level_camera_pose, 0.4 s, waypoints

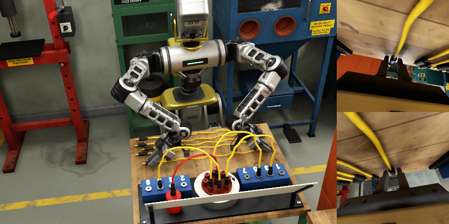R -140 1149 1254, -70 71 -8, 11 0 -99, 24. L 357 1150 1311, 70 71 8, -11 0 99, 24. Base. Camera 1168, -3 58 81, 100 6 0
R465787564430571492511500401024 L589788578570571508489500599024 B500500500

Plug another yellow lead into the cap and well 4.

R465788564430571492511500401024 L590789578570571507489500599024
